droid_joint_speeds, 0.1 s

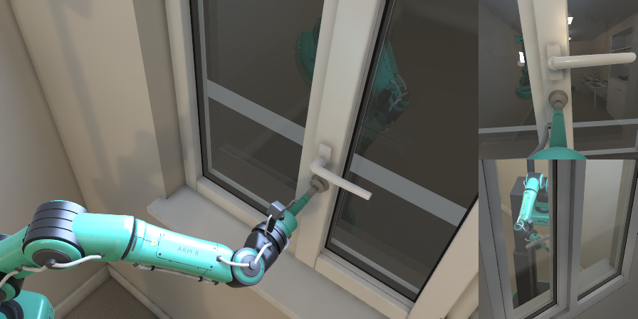R joints 94 39 4 75 -67 -54 55, 220 -721 1418, 71 -71 1, -71 -71 0, 40. Torso joints 877. Camera -402 -476 2130, 70 -7 -71, -10 -99 1

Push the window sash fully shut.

[-0.08, 0.16, -0.06, -0.21, -0.02, 0.10, 0.09, 0.00, 0.000]
